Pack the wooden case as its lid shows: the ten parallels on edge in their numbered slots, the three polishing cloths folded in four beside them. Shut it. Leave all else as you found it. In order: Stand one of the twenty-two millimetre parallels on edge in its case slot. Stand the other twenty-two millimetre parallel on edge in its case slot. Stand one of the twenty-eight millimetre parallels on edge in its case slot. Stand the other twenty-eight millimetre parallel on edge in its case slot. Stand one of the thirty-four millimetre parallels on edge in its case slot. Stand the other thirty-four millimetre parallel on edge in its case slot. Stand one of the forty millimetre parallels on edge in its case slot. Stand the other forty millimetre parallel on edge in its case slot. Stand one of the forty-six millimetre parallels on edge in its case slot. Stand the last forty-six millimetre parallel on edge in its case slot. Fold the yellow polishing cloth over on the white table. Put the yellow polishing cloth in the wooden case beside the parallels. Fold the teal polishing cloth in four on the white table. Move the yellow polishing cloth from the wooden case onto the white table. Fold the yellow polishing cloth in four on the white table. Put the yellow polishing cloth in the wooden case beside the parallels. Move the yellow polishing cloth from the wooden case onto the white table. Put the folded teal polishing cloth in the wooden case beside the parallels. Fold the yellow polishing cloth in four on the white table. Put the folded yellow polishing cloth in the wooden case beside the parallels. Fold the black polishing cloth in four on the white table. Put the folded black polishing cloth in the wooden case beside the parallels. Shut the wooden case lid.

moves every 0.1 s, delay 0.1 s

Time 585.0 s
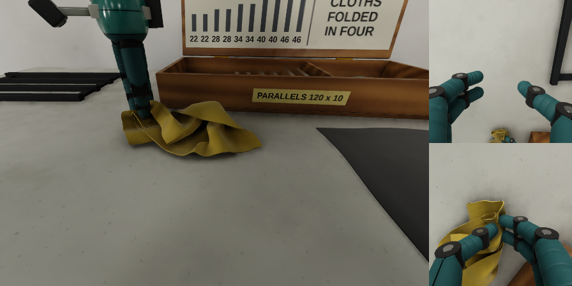C533 R474527316499600502458498591002t500488645i512507646m488507646e542449290 L408502309500600500509500600044t500531646i512470647m488470646e369434246 E505534

Rt500484501i500518500m500518500
R500499500t500493500i500508500m500507500
R500498500i500502500
R500496500
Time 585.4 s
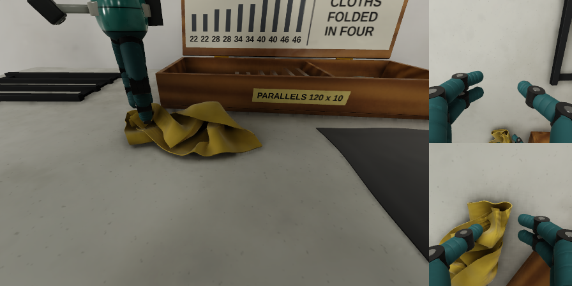C533 R474526316499600502458498591046t500468645i512531647m488531646e542448290 L408502309500600500509500600044t500531646i512470647m488470646e369434246 E505534

R501492499500501500500
R503487498500502500500
R504481498500504500500
R506477497500505500500
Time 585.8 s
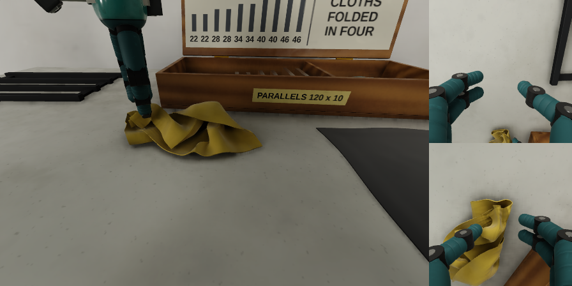C533 R475523316499600502459498591047t500467646i512531647m488531647e543446290 L408502309500600500509500600044t500531646i512470647m488470646e369434246 E505534

R509480495500506500500
R514484495500508500500
R520490492500510500500
R526495490500511500500
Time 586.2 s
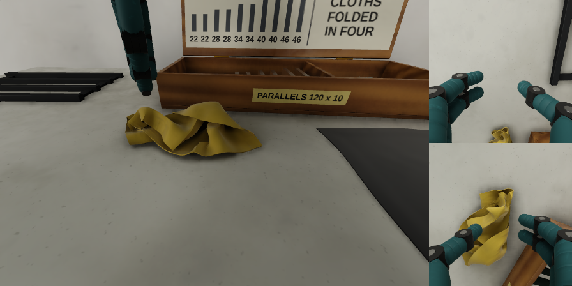C533 R479514314499600502468497595046t500467646i512531647m488531647e549440289 L408502309500600500509500600044t500531646i512470647m488470646e369434246 E505534

R530498489500512499500e528489498
R531500488500513499500e528487496
R530500488499512500500e528488495
R530501489499512500500e529492495
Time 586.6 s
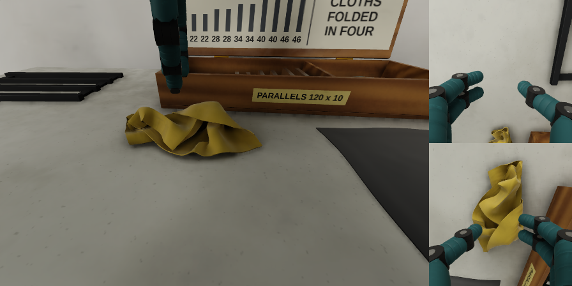C533 R491513309500600503486497599046t500467646i512531647m488531647e561435289 L407502309500600500509500600044t500531646i512470647m488470646e369435246 E505534

R528503490500511500500
R526505491500510500500
R521509494499507500500
R517513496499505499500
